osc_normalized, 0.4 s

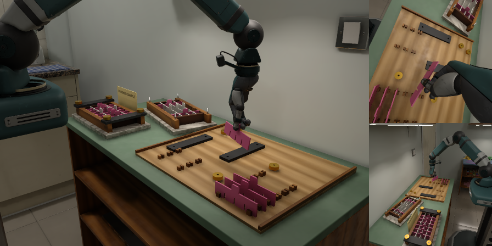R 531 -290 961, -25 -55 -80, 36 71 -60, 0, tips 36 59 116, 20 47 119, 5 40 110. Base. Camera -95 -826 1254, 58 74 -33, 78 -62 -1

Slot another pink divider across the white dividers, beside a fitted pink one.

[0.172, 0.640, 0.000, 0.014, 0.020, -0.461, 1.00, 0.000, 0.000, 0.000, 0.000, 0.000, 0.000, 0.000, 0.000, 0.000, 0.000, 0.000, 0.000]
